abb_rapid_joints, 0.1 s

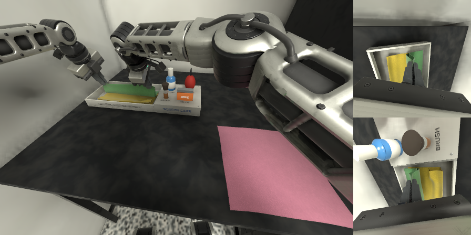R joints 106 -15 -111 42 -88 75 -20, 612 69 876, 48 -11 -87, -85 20 -49, 2. L joints 105 34 -105 56 100 -67 82, 659 273 877, 40 -9 -91, 79 -47 40, 2. Torso joints 242. Base. Head -5 42. Camera 123 -7 1122, 74 -7 -67, -9 -100 0
T_ROB_R: MoveAbsJ [106.3,-15.0,-111.0,41.6,-88.1,74.5,-19.8], vmax, fine, tool0;
T_ROB_R: g_MoveTo 2.4;
T_ROB_L: MoveAbsJ [104.6,34.5,-104.8,56.4,100.1,-67.2,82.1], vmax, fine, tool0;
T_ROB_L: g_MoveTo 2.4;
Set_torso [242.1];
Set_base [0.0,0.0,0.0];
Set_head [-5.1,42.1];

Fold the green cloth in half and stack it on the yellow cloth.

T_ROB_R: MoveAbsJ [103.9,-14.6,-109.2,42.0,-84.9,76.8,-20.4], vmax, fine, tool0;
T_ROB_R: g_MoveTo 4.4;
T_ROB_L: MoveAbsJ [103.4,36.4,-105.6,60.1,99.7,-69.6,83.6], vmax, fine, tool0;
T_ROB_L: g_MoveTo 4.4;
Set_base [0.2,0.0,0.0];
